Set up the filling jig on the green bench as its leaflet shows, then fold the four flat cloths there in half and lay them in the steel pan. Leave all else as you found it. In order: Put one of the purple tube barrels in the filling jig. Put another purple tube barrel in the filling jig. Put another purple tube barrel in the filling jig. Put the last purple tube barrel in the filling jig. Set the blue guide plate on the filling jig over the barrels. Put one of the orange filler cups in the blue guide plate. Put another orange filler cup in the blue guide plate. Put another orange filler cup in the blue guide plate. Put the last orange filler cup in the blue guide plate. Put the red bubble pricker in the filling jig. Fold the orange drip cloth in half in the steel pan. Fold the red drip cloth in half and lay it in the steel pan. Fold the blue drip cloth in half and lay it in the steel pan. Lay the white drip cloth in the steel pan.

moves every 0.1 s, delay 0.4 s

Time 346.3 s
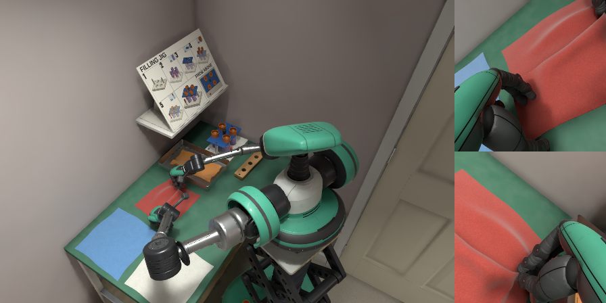C545 R444815506496600496414498551000t515534624i522545624m505544624r490542556l478542551e550755514 L433818457509599504577496437056t515489624i524418626m506418624r490460566l479461560e456726366

L501503499
hold
L502503498
L504503496m501498502
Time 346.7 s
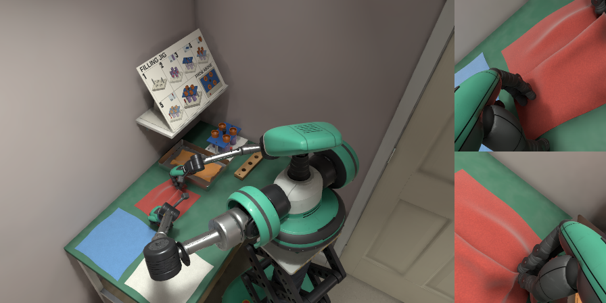C545 R444815506496600496414498551000t515535624i522545624m505544624r490542556l478542551e550755514 L433818457509599504577495437056t515489624i524418626m506419624r490460566l479461560e456727366

L507504494
L510504492
L512504490
L512505490m500506500
L512505490m500511499
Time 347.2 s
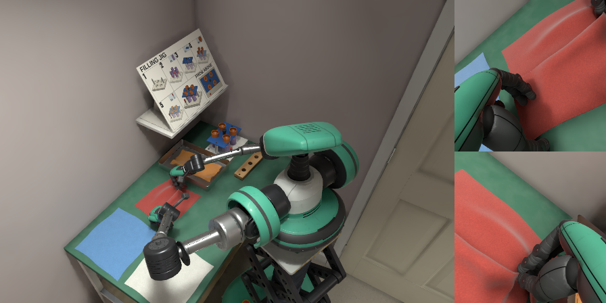C545 R444815506496600496414498551000t515534624i522545624m505544624r490542556l478542551e550755514 L434818457509600504577496437056t515489624i524418626m506417625r490460566l479461560e456726366

L513505489m499513499
L512505489m499515499
L510504491m499515499
Lm499515499
